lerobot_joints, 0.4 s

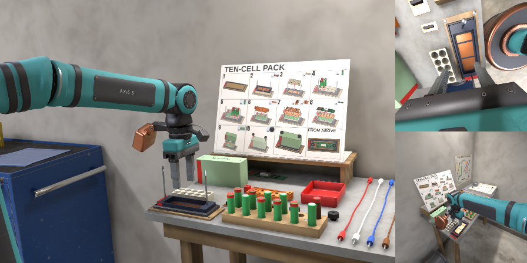R joints -26 -12 114 0 78 -101, 485 205 77, 0 0 -100, -80 -61 0, 60. Base. Camera 140 -806 412, 36 91 -19, 92 -38 -7
{"j1.pos": -25.8, "j2.pos": -11.5, "j3.pos": 113.6, "j4.pos": -0.1, "j5.pos": 78.0, "j6.pos": -101.4, "grip.pos": 55, "forward.pos": 0.0, "left.pos": 0.0, "turn_left.pos": 0.0}

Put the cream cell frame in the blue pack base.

{"j1.pos": -28.9, "j2.pos": -6.3, "j3.pos": 111.8, "j4.pos": -0.1, "j5.pos": 74.6, "j6.pos": -98.3, "grip.pos": 55, "forward.pos": 0.2, "left.pos": -0.1, "turn_left.pos": 0.0}
